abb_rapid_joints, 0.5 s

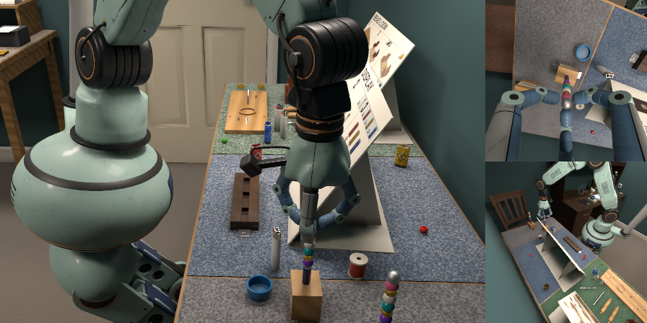R joints 69 28 98 11 52 -131, 168 -479 152, 0 0 -100, 58 82 0, 22, tips 0 -19 133, 17 10 133, -17 9 133. Torso joints 248. Base. Camera -106 -951 548, 30 83 -47, 94 -34 0
MoveAbsJ [69.5,27.9,97.7,11.2,51.7,-131.1], vmax, fine, tool0;
g_MoveTo 21.9;
Set_thumb [0.0,-18.6,132.9];
Set_index [16.6,9.5,132.8];
Set_middle [-16.7,9.2,132.7];
Set_torso [247.9];
Set_base [0.0,0.0,0.0];

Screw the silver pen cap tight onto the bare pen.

MoveAbsJ [69.4,28.0,97.5,11.0,52.0,-171.2], vmax, fine, tool0;
Set_thumb [0.0,-18.5,132.9];
Set_index [16.9,9.7,132.9];
Set_middle [-16.9,9.4,132.8];
Set_base [-0.1,0.0,0.0];
